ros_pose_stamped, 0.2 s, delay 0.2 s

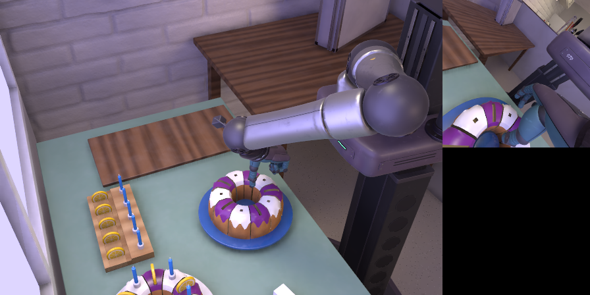R 304 -3 110, 0 -2 -100, -90 -43 1, 67, tips 15 1 125, 21 94 126, 5 72 120, -10 41 66, -21 39 60. Base. Camera 658 795 945, -21 -73 -65, -96 29 0
pose: {position: {x: 0.3039, y: -0.0033, z: 0.1096}, orientation: {x: 0.847, y: -0.532, z: 0.007, w: 0.008}}
gripper: {position: 0.0671}
thumb: {thumb_x: 0.0152, thumb_y: 0.0011, thumb_z: 0.1249}
index: {index_x: 0.0215, index_y: 0.0940, index_z: 0.1261}
middle: {middle_x: 0.0054, middle_y: 0.0723, middle_z: 0.1195}
ring: {ring_x: -0.0096, ring_y: 0.0406, ring_z: 0.0659}
little: {little_x: -0.0211, little_y: 0.0393, little_z: 0.0597}
base: {forward: 0.0000, left: 0.0000, turn_left: 0.000}

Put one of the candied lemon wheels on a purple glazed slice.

pose: {position: {x: 0.3039, y: -0.0034, z: 0.1095}, orientation: {x: 0.847, y: -0.532, z: 0.007, w: 0.008}}
gripper: {position: 0.0702}
thumb: {thumb_x: 0.0152, thumb_y: -0.0119, thumb_z: 0.1229}
index: {index_x: 0.0155, index_y: 0.1060, index_z: 0.1241}
middle: {middle_x: 0.0064, middle_y: 0.0433, middle_z: 0.0785}
ring: {ring_x: -0.0096, ring_y: 0.0406, ring_z: 0.0657}
little: {little_x: -0.0208, little_y: 0.0394, little_z: 0.0597}
base: {forward: -0.0001, left: 0.0000, turn_left: 0.000}
